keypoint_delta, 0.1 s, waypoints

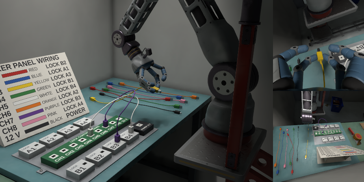R 89 373 1204, 57 71 -42, -71 16 -68, 47, tips 18 -31 131, 18 32 130, -18 17 147, -18 -10 144. Base. Camera 533, 0 31 95, 100 -1 0

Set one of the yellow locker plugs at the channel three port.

R470423442475529512448540538t500500500i500500500m500486495r500512495 B500500499
